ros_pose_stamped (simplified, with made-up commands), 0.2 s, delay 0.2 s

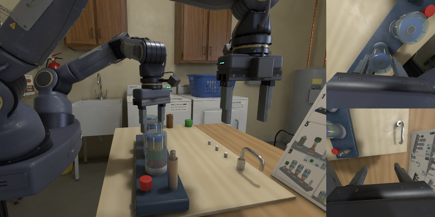R 570 -362 204, 0 0 -100, 100 -9 0, 72. L 424 -140 131, 0 0 -100, -90 -44 0, 57. Base. Camera 315 -646 280, 27 95 -17, 96 -27 0
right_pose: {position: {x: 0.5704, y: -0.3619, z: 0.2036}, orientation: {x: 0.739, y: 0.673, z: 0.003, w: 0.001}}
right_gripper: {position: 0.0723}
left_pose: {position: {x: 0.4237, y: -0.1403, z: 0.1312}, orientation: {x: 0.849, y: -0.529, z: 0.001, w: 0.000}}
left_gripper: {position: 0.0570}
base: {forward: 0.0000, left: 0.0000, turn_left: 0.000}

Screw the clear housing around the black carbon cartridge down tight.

right_pose: {position: {x: 0.5704, y: -0.3619, z: 0.2036}, orientation: {x: 0.739, y: 0.673, z: 0.002, w: 0.001}}
left_pose: {position: {x: 0.4240, y: -0.1401, z: 0.1305}, orientation: {x: 0.854, y: -0.521, z: 0.000, w: 0.000}}
left_gripper: {position: 0.0733}
